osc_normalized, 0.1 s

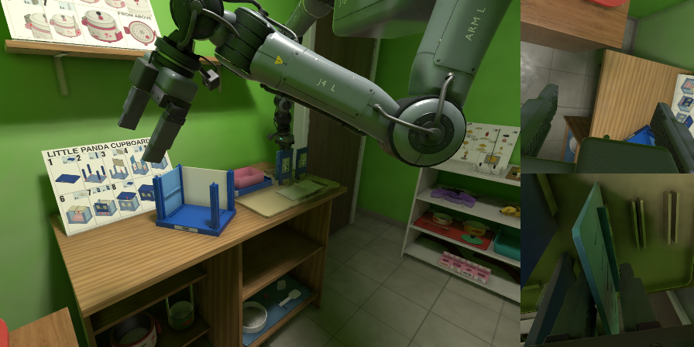R 4 -711 124, -14 -9 -99, 50 -86 1, 26. L 524 128 410, 49 -11 -86, 47 -80 37, 94. Base. Camera 424 587 500, -20 -92 -33, -98 21 2

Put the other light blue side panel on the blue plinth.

[0.001, 0.002, -0.003, 0.000, 0.000, 0.000, 1.00, 0.000, 0.000, 0.000, 0.000, 0.000, 0.000, -1.00, 0.000, 0.000, 0.000]
